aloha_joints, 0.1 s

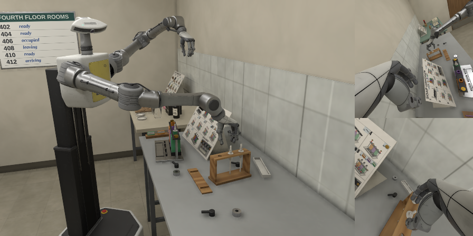R joints 72 35 -69 58 83 -47 -3, 849 -151 1041, -1 1 -100, 79 62 0, 48, tips 13 19 134, 26 83 135, 7 83 135, -11 43 71. L joints 79 104 -48 113 118 -72 0, 532 418 1405, 0 0 -100, -82 57 0, 33, tips 14 -26 134, 25 -75 136, 7 -75 135, -11 -44 71. Torso joints 863. Base. Camera 941 -1422 1550, -24 92 -30, 97 25 -3
[1.375, 1.808, -0.844, 1.967, 2.053, -1.254, 0.009, 0.32, 0.014, -0.026, 0.134, 0.025, -0.075, 0.136, 0.007, -0.075, 0.135, -0.011, -0.044, 0.071, 1.260, 0.607, -1.197, 1.014, 1.455, -0.815, -0.045, 0.46, 0.013, 0.019, 0.134, 0.026, 0.083, 0.135, 0.007, 0.083, 0.135, -0.011, 0.043, 0.071, 0.863, 0.000, 0.000, 0.000]

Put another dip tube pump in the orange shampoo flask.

[1.376, 1.809, -0.844, 1.968, 2.054, -1.254, 0.010, 0.32, 0.015, -0.025, 0.134, 0.025, -0.076, 0.135, 0.007, -0.076, 0.135, -0.011, -0.043, 0.071, 1.275, 0.563, -1.181, 0.895, 1.485, -0.817, -0.134, 0.46, 0.013, 0.019, 0.134, 0.026, 0.083, 0.135, 0.007, 0.083, 0.135, -0.011, 0.044, 0.071, 0.863, 0.000, 0.000, 0.000]
